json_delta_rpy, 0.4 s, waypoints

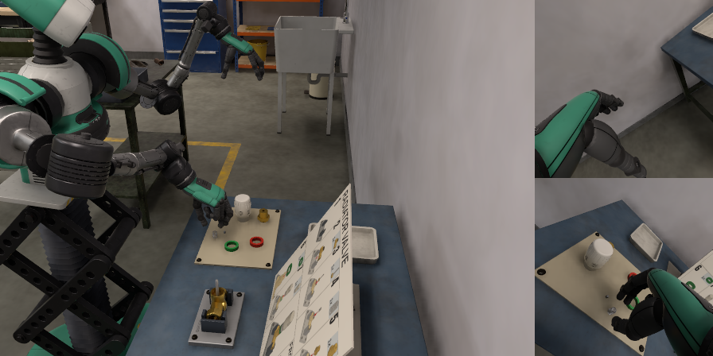R 414 -56 56, 0 0 -100, 99 11 0, 26, tips 15 26 125, 24 67 125, 6 68 125, -10 40 66, -22 40 59. L 420 423 299, 0 0 -100, -100 0 0, 96, tips 15 12 123, 21 -106 124, 4 -106 125, -13 -107 122, -28 -104 102. Base. Camera 666 -1027 726, -10 87 -48, 99 11 0

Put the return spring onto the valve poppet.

{"right": {"position": {"x": 5.4, "y": -0.1, "z": -32.4}, "rotation": {"roll": 0.4, "pitch": -0.3, "yaw": 0.5}, "thumb": {"thumb_x": 0.1, "thumb_y": -0.3, "thumb_z": 0.0}, "index": {"index_x": 0.2, "index_y": -0.4, "index_z": 0.2}, "middle": {"middle_x": -0.5, "middle_y": 0.3, "middle_z": 0.5}, "ring": {"ring_x": 0.0, "ring_y": 0.0, "ring_z": 0.5}, "little": {"little_x": 0.2, "little_y": 0.0, "little_z": 0.1}}, "left": {"position": {"x": 0.0, "y": -0.2, "z": 0.0}}, "base": {"forward": -0.1, "left": -0.2, "turn_left": 0.0}}
